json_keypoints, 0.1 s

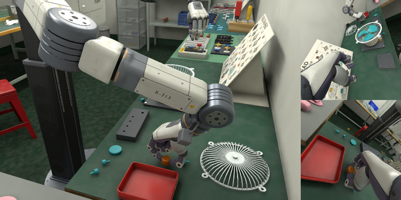R 512 -346 9, 1 -1 -100, -97 26 -1, 10, tips 17 28 107, 18 61 108, 7 44 64, -10 42 58, -22 41 52. L 461 259 191, 0 -1 -100, -50 87 0, 24, tips 15 -27 124, 24 -66 126, 7 -67 125, -10 -41 66, -21 -39 60. Base. Camera 628 -820 459, -28 83 -48, 95 32 0
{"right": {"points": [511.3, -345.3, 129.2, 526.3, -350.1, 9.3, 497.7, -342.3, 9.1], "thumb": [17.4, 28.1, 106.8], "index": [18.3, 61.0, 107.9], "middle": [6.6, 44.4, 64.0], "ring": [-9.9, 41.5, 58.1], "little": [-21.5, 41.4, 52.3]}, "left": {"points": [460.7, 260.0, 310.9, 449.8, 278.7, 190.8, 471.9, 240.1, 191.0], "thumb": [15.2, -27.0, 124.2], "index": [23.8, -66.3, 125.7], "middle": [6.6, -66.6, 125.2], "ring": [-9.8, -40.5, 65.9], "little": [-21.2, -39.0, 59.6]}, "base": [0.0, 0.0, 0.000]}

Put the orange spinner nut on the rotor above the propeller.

{"right": {"points": [504.8, -317.0, 155.2, 514.9, -321.2, 35.3, 495.9, -314.8, 35.1], "thumb": [17.2, 30.0, 105.4], "index": [19.1, 56.0, 105.6], "middle": [6.6, 44.4, 63.9], "ring": [-10.4, 41.0, 58.8], "little": [-20.7, 40.7, 52.8]}, "left": {"points": [460.5, 260.2, 311.2, 449.6, 278.9, 191.1, 471.8, 240.2, 191.3], "thumb": [15.2, -27.4, 124.2], "index": [23.8, -66.2, 125.2], "middle": [6.5, -66.7, 125.1], "ring": [-9.9, -40.6, 65.4], "little": [-21.0, -38.9, 59.6]}, "base": [0.0, -0.2, -0.001]}
